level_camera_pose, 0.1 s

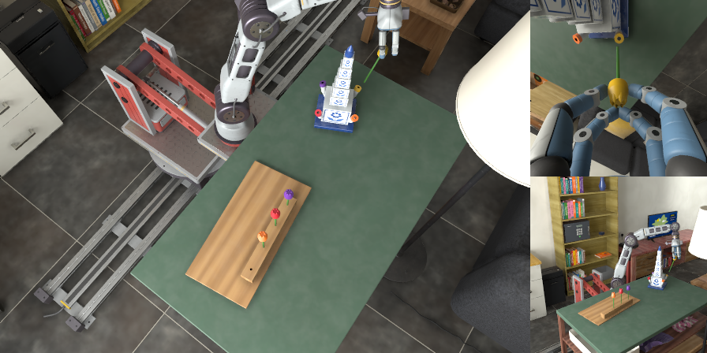R 362 1077 912, 16 94 -31, 19 28 94, 23, tips 18 -19 146, 18 19 146, -18 5 146, -18 -5 146. Base. Camera 2158, -2 91 41, 100 2 0
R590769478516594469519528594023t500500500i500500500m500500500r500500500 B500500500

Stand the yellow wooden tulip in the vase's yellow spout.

R589773478516594469518528594008t500512495i500481493m500480489r500521489
